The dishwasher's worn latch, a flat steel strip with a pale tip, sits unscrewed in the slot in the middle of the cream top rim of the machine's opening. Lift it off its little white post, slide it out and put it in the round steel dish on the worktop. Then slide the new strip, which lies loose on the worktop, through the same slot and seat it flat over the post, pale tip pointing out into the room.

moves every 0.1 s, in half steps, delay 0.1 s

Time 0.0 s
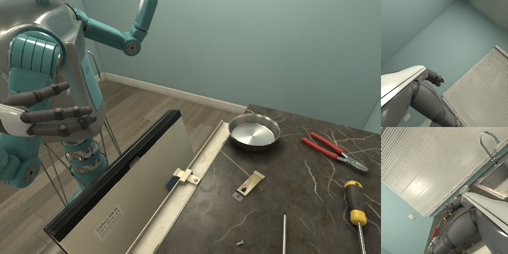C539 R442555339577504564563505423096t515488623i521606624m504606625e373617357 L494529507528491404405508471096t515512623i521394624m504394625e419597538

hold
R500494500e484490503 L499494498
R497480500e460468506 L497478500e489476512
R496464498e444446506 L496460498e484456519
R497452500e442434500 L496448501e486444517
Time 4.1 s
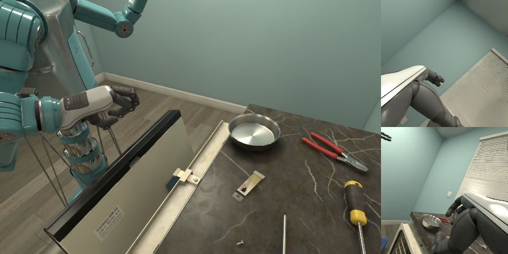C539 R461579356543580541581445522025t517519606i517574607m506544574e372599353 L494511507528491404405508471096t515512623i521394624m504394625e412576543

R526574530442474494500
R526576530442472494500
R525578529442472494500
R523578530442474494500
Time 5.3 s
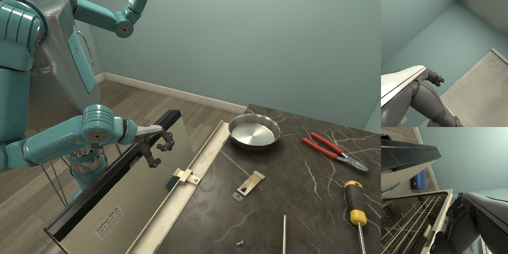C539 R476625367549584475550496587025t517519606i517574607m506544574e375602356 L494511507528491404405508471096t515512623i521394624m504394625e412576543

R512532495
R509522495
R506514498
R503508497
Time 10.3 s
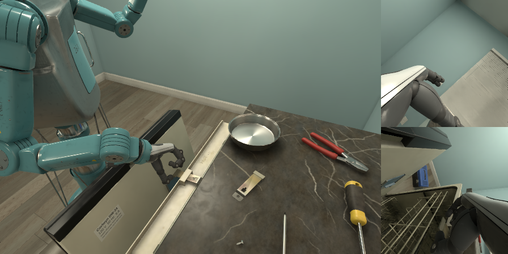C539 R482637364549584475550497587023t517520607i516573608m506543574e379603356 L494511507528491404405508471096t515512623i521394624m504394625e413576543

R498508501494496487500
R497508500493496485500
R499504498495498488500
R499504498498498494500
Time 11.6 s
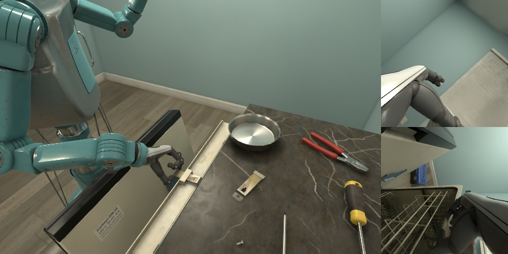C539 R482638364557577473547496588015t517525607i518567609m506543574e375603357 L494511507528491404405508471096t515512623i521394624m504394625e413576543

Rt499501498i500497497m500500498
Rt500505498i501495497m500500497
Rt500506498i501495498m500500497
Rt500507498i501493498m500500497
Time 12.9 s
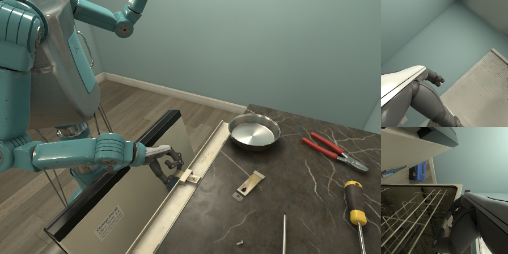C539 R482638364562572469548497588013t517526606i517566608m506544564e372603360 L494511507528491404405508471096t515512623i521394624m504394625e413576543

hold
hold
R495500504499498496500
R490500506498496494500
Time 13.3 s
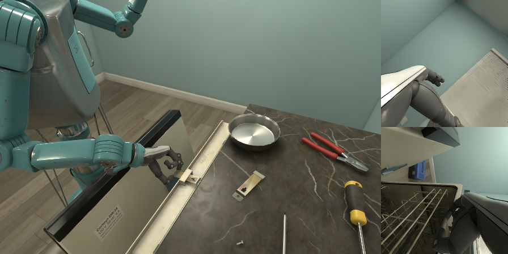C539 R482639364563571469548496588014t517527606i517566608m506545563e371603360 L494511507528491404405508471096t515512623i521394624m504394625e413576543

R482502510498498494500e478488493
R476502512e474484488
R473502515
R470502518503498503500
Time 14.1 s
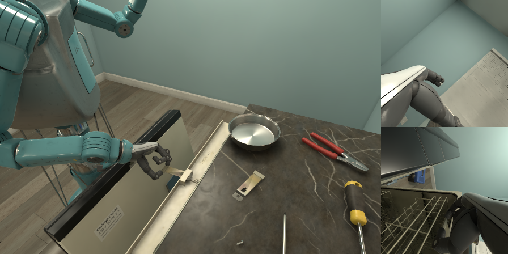C539 R471639370563572470546496589014t517527606i517566608m506545563e361597358 L494511507528491404405508471096t515512623i521394624m504394625e412576543

R472496516504500507500e479486494
R472494516e480482486
R481482511501500502500e484484487
R492468507e493492495
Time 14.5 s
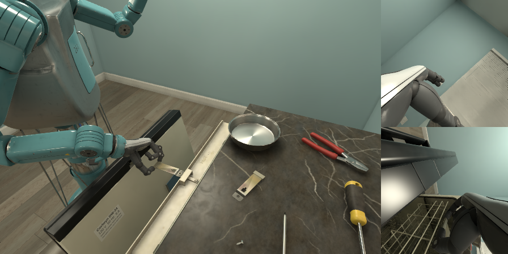C539 R465637374560575472546496588014t517527606i517566608m506545563e357594356 L494511507528491404405508471096t515512623i521394624m504394625e413576543

R501460502e503500497
R505460503e506504498
R506472500e506502498
hold
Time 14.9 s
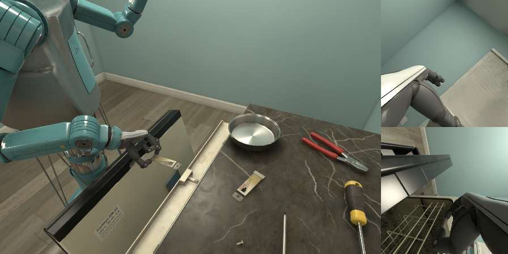C539 R466629374560575472546495588014t517527606i517566608m506545563e357594355 L494511507528491404405508471096t515512623i521394624m504394625e413576543

hold
hold
R514490504501502502500
R531478508503506503500
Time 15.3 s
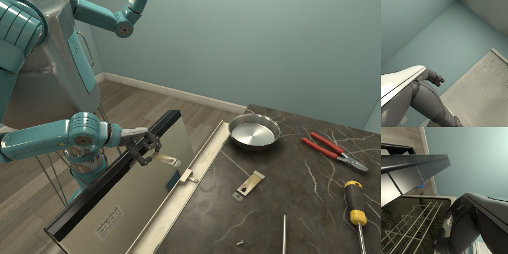C539 R466629374560575472547495588014t517527606i517566608m506545563e359595356 L494511507528491404405508471096t515512623i521394624m504394625e413576543

R556462513504510505500
R575448517505514506500
R589436521505516506500e630552522
R593432522505516506500e646540525
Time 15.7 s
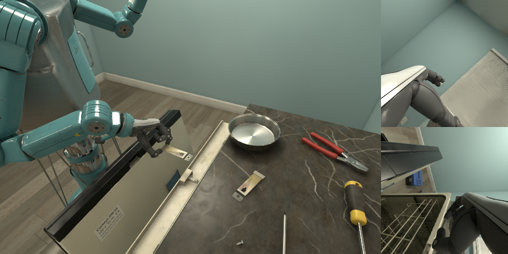C539 R479620377555578470554494584014t517527606i517566608m506545563e379605359 L494511507528491404405508471096t515512623i521394624m504394625e413576543

R598432521505518506500e654524523
R598440521507518508500e651506525
R602454523507518508500e639494533
R605470523507518508500e625484540
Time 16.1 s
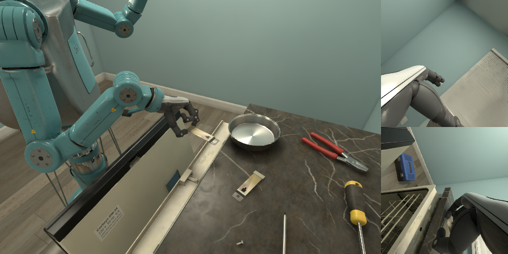C539 R499607382546582467565494576014t517527606i517566608m506545563e410607365 L494511507528491405405508471096t515512623i521394624m504394625e413576543

R607486523507520508500
R609498525508520506500
R604502526507518505500
R595502524507516505500
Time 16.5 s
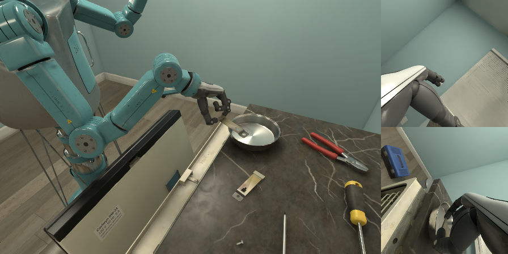C539 R522605387536587465576495565014t517527606i517566608m506545563e432601375 L494511507528491405405508471096t515512623i521394624m504394625e412576543

R571502518505512503500
R546502510503508500500
R521502506
R507500502500500500500
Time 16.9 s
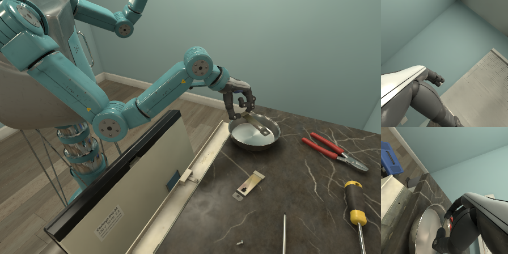C539 R535605390530589465581496559014t517527606i517566608m506545563e441596379 L494511507528491404405508471096t515512623i521394624m504394625e412576543

hold
R500502500
hold
hold
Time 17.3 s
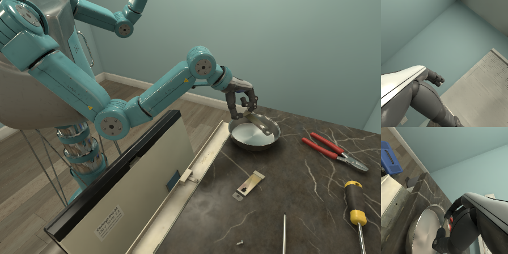C539 R535605390530589465581496559014t517527606i517566608m506545563e441596379 L494511507528491404405508471096t515512623i521394624m504394625e413576543

R500508500
R500520500502500499500
R500534500
R500542500500500497500
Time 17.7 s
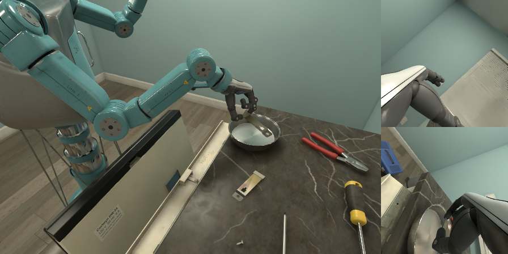C539 R535608390530589466581495559014t517527606i517566608m506545563e439597379 L494511507528491404405508471096t515512623i521394624m504394625e413576543

R501538502
R501530502
R500518500
R500512500
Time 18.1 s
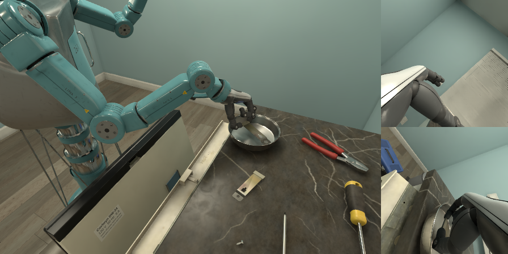C539 R535615390531588465581494559014t517527606i517566608m506545563e437599379 L494511507528491404405508471096t515512623i521394624m504394625e413576543

hold
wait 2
Rt500504499i501494498
Rt501500500i500499500
Rt500499500i500501500
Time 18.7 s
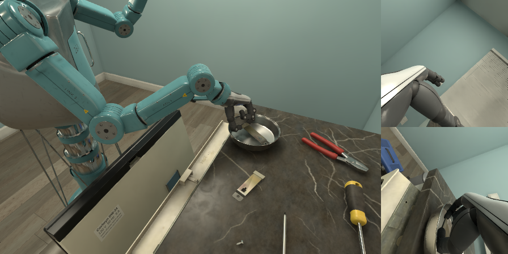C539 R535616390531588465581494559014t517526607i517566608m506545563e437599379 L494511507528491404405508471096t515512623i521394624m504394625e412576543

Rt499498500i500502500
Rt499497500i500502499
Rt499497500i500502499
Rt500497500i500503500
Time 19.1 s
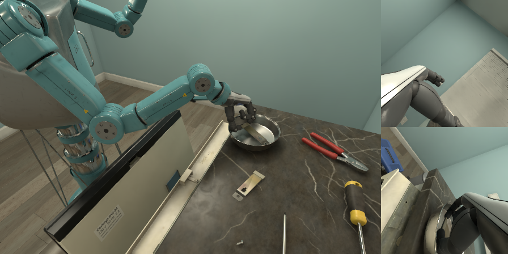C539 R535616390531588465581494559018t517524607i517569608m506545563e437599379 L494511507528491404405508471096t515512623i521394624m504394625e412576543

Rt500499500m500499505
R500496500i500502500m500500506
R500488500m500500506
R500478494503506500500m500500506
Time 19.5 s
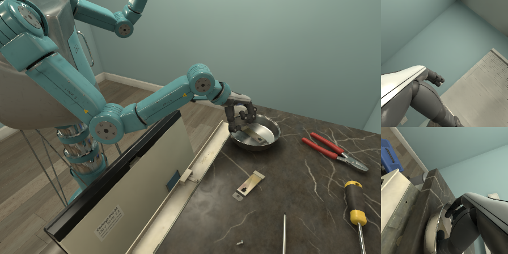C539 R535615390531588465581494559021t517522607i517572608m506544568e437599379 L494511507528491404405508471096t515512623i521394624m504394625e412576543

R501468483504514502500m500499505e512494511
R502466469505530503500i500499500
R503470452507546505500
R505478435510560505500
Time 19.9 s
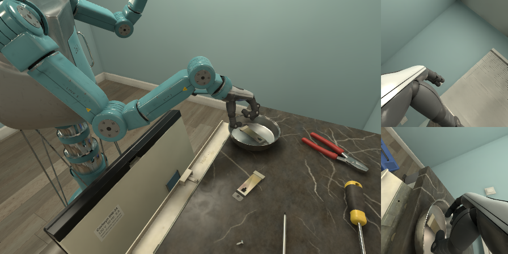C539 R535609385524590464589494545020t517522607i517572608m506543574e440597382 L494511507528491404405508471096t515512623i521394624m504394625e413576543

R504488425512570505500
R506494421512576505500e529474506
R504498419513576502500
R505500417513576500500
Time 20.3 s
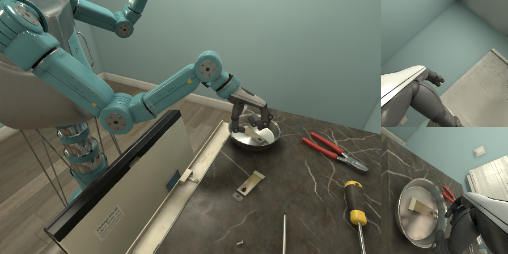C539 R536607369502594466600496495020t517522607i517571608m506543574e446592384 L494511507528491404405508471096t515512623i521394624m504394625e412576543

R504504419514576498500
R504506425511570498500
R503510434510562496500
R501512446507548496500
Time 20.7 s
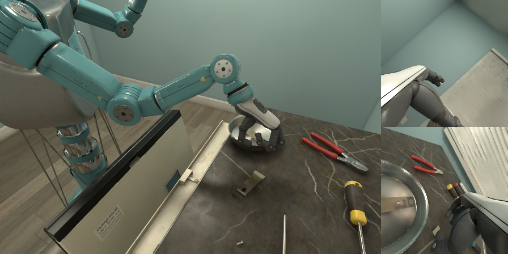C539 R536608353488597479583498445020t517522607i517571608m506543574e454584383 L494511507528491404405508471096t515512623i521394624m504394625e412576543

R501510465505532496500
R500506482502518499500
hold
hold
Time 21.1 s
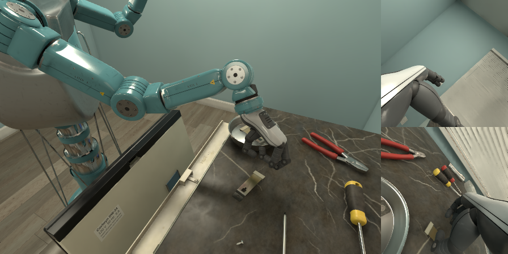C539 R536610347486598485569499428020t517522607i517571608m506543574e456581382 L494511507528491404405508471096t515512623i521394624m504394625e412576543

R500500500499500498500
hold
hold
R500512500t499497500i499503500
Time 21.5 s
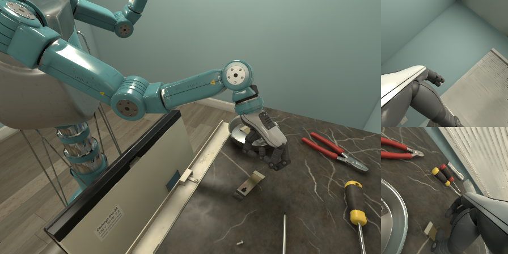C539 R536610347486598484569498428020t517522607i517571608m506543574e456581382 L494511507528491404405508471096t515512623i521394624m504394625e413576543

R500526500
R500540500
R500548500
R500544500
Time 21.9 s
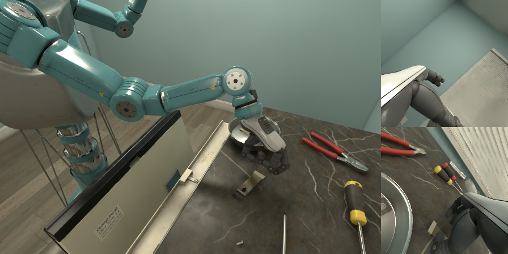C539 R536616347486598484569498428024t516519607i516574608m506543574e454583382 L494511507528491404405508471096t515512623i521394624m504394625e412576543

R500532500
R500520500
R500514500
hold
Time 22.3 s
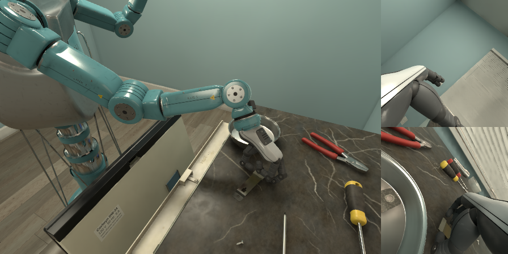C539 R536622347486598484569498428024t516519607i516574608m506543574e454584382 L494511507528491404405508471096t515512623i521394624m504394625e412576543

hold
Ri500501500
hold
Rt501502500i501497500
R500502500t501504500i501495500
hold
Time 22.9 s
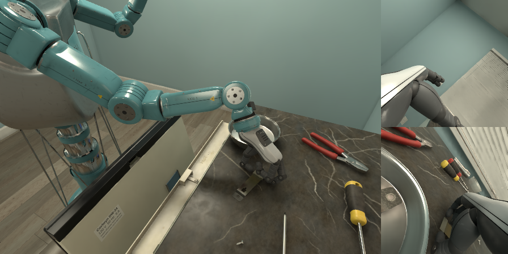C539 R536623347486598484569498428022t516521607i517572607m506543574e454584382 L494511507528491404405508471096t515512623i521394624m504394625e412576543

Ri500495500
Rt500503500i500495501
hold
Rt501503500i501495500
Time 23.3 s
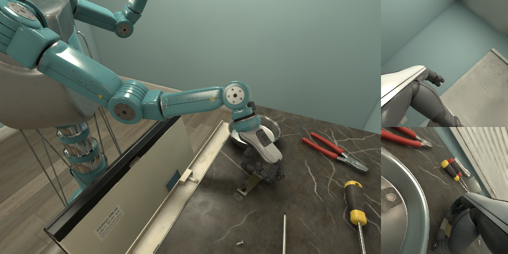C539 R536623347487598484569498428015t517524607i517566608m506543574e454584382 L494511507528491404405508471096t515512623i521394624m504394625e412576543

Rt500501499i500498499
Rt500505498i501494497m500500498
Rt501510496i502491495m500500497
Ri502490495m500500497
Rt501511496i502488495m500500497
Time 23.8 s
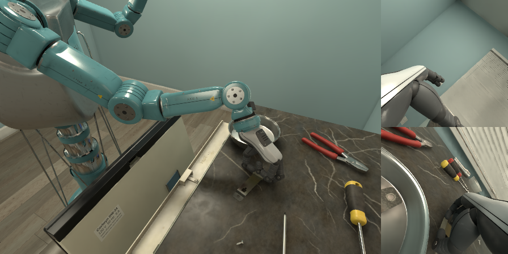C539 R536623347486598484569498428014t517525607i518566607m506543571e454584382 L494511507528491404405508471096t515512623i521394624m504394625e412576543

Rm500500497
Rm500500497
Rm500500497
hold
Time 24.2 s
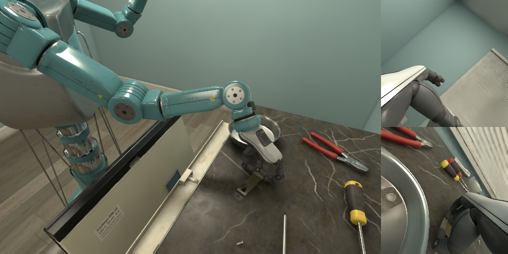C539 R536623347486598484569498428014t517526607i517566608m506543567e454584382 L494511507528491404405508471096t515512623i521394624m504394625e412576543

R502496499m500500497
R502486499
R500470500t501509496i502489495m500501497
R498456501500498500500t500506497i501492497
R488450505500492500500t499504498i501494498
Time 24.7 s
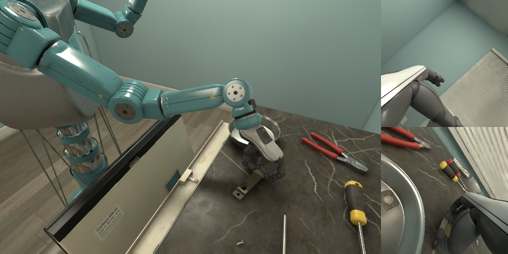C539 R536619347486598484569498428015t518525607i517566608m506544564e454583382 L494511507528491404405508471096t515512623i521394624m504394625e413576543

R474452509498482501500m500501499
R453462519500466503500t499505497i501493497
R436470527497452503500t500506497i501492497
R421482528497444503500t500507497i502491496
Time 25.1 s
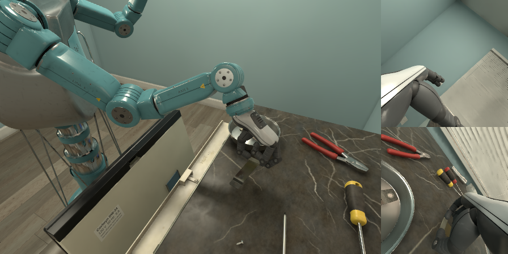C539 R529609350489598481581498442015t517526607i517566608m506545562e446592382 L494511507528491404405508471096t515512623i521394624m504394625e413576543

R414492532497440503500t500509496i502489495
R413498533497436503500t500510496i502488495
R411504535495436504500t500511495i502487494
R413514533495436504500
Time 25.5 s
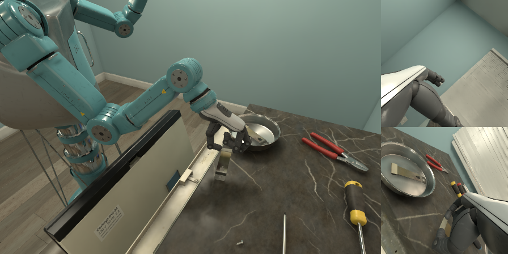C539 R511607356499597475599497483015t517526607i517566608m506545562e429603378 L494511507528491404405508471096t515512623i521394624m504394625e413576543

R413524533497436503500
R411534532497436500500
R411542532497438500500e384516452
R413548533497438500500e378502439
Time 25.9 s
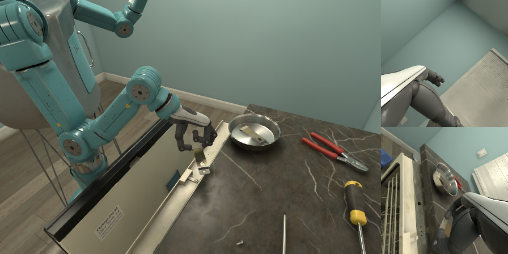C539 R493613363511596473595497530015t517526607i517566608m506545562e406609370 L494511507528491404405508471096t515512623i521394624m504394625e413576543

R414550532497436500500
R414552532499436498500
R416554531499440498500
R423556527500446500500
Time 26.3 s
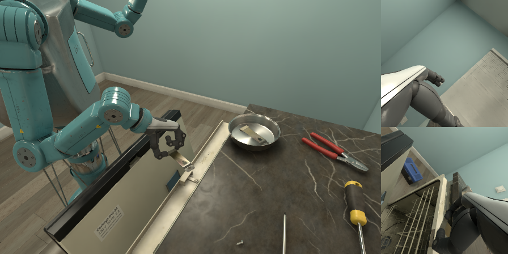C539 R475623370523595478572498569015t517526607i517566608m506545562e382606361 L494511507528491404405508471096t515512623i521394624m504394625e413576543

R439556521500456500500
R461554513500470500500e458486497
R481548506500484500500t500507497i502491496
R494536502t500504497i501493497
